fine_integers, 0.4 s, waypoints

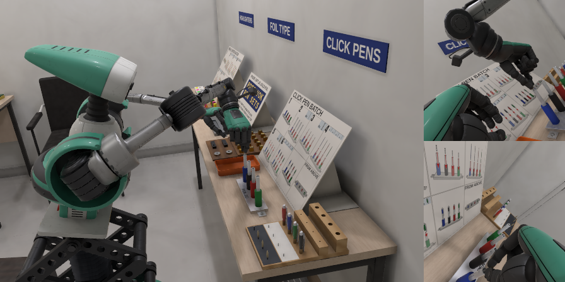R 538 35 939, 0 -9 -100, 19 -98 9, 0, tips 15 40 124, 16 54 125, 6 45 65, -10 42 58, -21 41 52. L 503 195 939, 44 -52 -74, -56 49 -67, 8, tips 15 -35 125, 21 -58 125, 4 -59 126, -12 -59 122, -28 -61 110. Base. Camera 301 -1034 1446, 11 91 -40, 98 -16 -8
53847,3465,93852,30398,2907,-81,0,1475,3965,12450,1627,5421,12526,646,4458,6492,-1019,4211,5753,-2127,4083,5227,50272,19502,93917,-10889,25195,-10242,831,1538,-3521,12458,2099,-5847,12531,410,-5856,12555,-1246,-5909,12178,-2762,-6092,10952,0,0,0

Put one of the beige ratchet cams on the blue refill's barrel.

53831,3503,93440,30314,2897,-67,0,1557,4809,12189,1714,4692,12258,644,4460,6485,-1059,4169,5775,-2076,4078,5231,50259,19510,93917,-10890,25196,-10246,827,1528,-3479,12460,2100,-5795,12593,407,-5886,12554,-1247,-5903,12180,-2756,-6088,10953,4,1,-1
